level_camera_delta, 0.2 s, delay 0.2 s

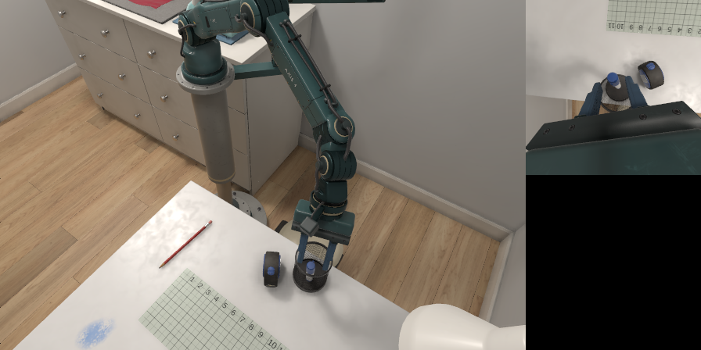R 100 658 304, -12 91 -39, -95 1 32, 42. Camera 789, -1 78 63, 100 1 0

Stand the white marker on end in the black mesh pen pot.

R503471509500500500527
